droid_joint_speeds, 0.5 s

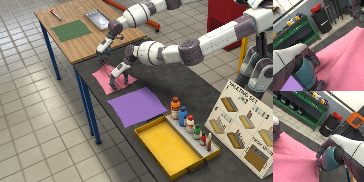R joints 86 20 -86 44 81 -42 2, 972 -127 94, 0 1 -100, 92 40 1, 0, tips 24 63 149, 30 83 153, 6 57 153. L joints 86 19 -99 65 45 -65 86, 881 68 26, -1 0 -100, -92 -39 1, 56, tips 21 -20 153, 30 -96 154, 6 -96 154. Torso joints 555. Base. Camera 751 1725 1288, 1 -78 -63, -99 6 -9

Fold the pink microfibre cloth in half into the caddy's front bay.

[0.00, -0.01, 0.00, -0.01, 0.01, 0.00, -0.01, 1.00, 0.000, 0.000, 0.000, 0.000, 0.000, 0.000, 0.000, 0.000, 0.000, -0.01, -0.01, 0.00, -0.03, -0.01, 0.02, 0.00, 0.53, 0.000, 0.000, 0.000, 0.000, 0.000, 0.000, 0.000, 0.000, 0.000, 0.000, 0.000, 0.000, 0.000]
